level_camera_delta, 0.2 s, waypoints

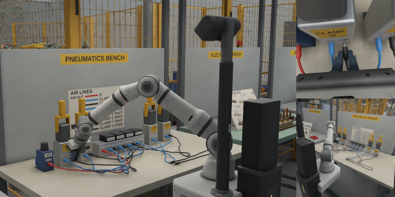R -375 585 1851, -34 87 37, 73 -1 68, 12. Base. Camera 633, 0 15 99, 100 0 0

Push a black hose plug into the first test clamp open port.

R494499506501499500488 B500500500
